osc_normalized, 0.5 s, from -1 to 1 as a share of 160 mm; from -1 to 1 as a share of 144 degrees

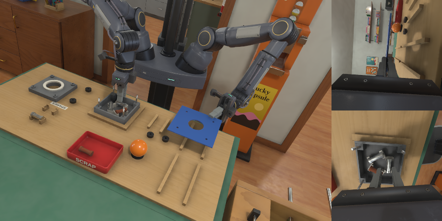R 502 -96 77, 0 0 -100, -100 4 0, 25. L 512 257 97, 85 -52 0, 0 0 -100, 4. Base. Camera 1283 116 634, -81 -3 -59, -17 97 18

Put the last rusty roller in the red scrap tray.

[0.192, 0.069, -0.015, 0.001, -0.001, 0.296, 0.48, 0.000, 0.000, 0.000, 0.000, 0.000, 0.000, 1.00, 0.000, 0.000, 0.000]
